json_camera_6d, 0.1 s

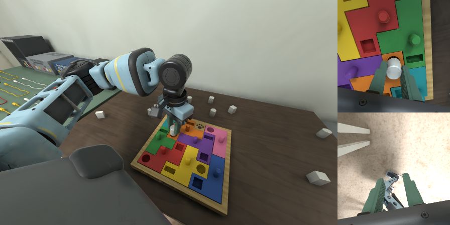R 395 461 -133, -1 75 66, -3 66 -75, 33. L 18 58 412, 0 76 65, -66 -49 57, 24. Base. Head 40 40. Camera 375, 0 -76 -65
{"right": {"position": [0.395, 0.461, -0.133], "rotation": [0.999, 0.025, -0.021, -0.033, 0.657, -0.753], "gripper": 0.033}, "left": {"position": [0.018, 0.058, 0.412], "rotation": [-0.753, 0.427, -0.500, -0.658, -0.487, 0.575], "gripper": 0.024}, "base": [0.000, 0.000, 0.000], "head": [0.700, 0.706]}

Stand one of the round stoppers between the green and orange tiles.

{"right": {"position": [0.395, 0.461, -0.133], "rotation": [0.999, 0.025, -0.021, -0.033, 0.658, -0.753], "gripper": 0.033}, "left": {"position": [0.019, 0.062, 0.416], "rotation": [-0.753, 0.427, -0.500, -0.658, -0.487, 0.575], "gripper": 0.001}, "base": [0.000, 0.000, 0.000], "head": [0.699, 0.706]}
